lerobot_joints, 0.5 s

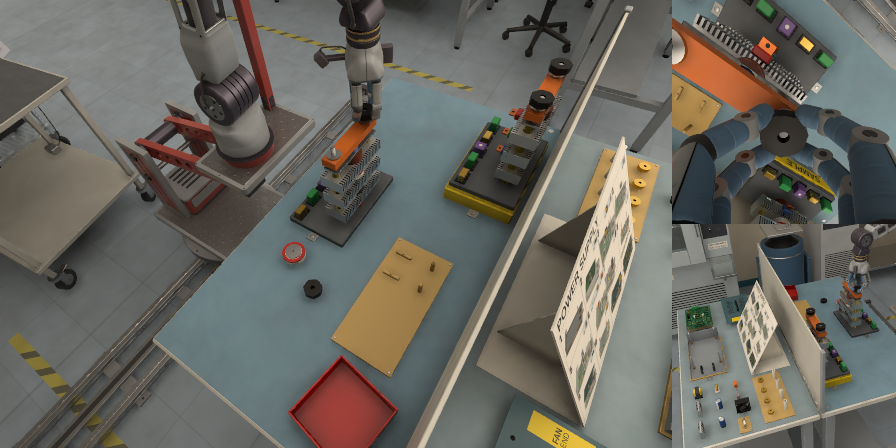R joints -4 0 110 0 69 -124, 715 31 260, 0 0 -100, -62 79 0, 16, tips 20 -15 146, 18 17 146, -18 15 146, -18 -15 145. Torso joints 320. Camera 1057 -511 766, -37 44 -82, 83 56 -8
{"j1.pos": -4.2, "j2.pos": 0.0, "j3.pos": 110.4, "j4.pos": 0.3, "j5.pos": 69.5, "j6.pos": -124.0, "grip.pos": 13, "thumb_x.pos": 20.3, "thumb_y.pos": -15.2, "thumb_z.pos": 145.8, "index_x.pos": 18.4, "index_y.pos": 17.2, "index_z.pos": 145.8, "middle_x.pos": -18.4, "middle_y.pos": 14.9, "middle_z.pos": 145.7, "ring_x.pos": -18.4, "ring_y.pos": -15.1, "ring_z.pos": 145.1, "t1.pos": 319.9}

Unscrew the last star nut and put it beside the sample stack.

{"j1.pos": -4.2, "j2.pos": -0.1, "j3.pos": 110.3, "j4.pos": 0.3, "j5.pos": 69.8, "j6.pos": -167.0, "grip.pos": 32, "thumb_x.pos": 18.8, "thumb_y.pos": -29.1, "thumb_z.pos": 146.7, "index_x.pos": 18.4, "index_y.pos": 29.2, "index_z.pos": 146.8, "middle_x.pos": -18.4, "middle_y.pos": 29.2, "middle_z.pos": 146.7, "ring_x.pos": -18.4, "ring_y.pos": -29.0, "ring_z.pos": 146.3, "t1.pos": 320.0}
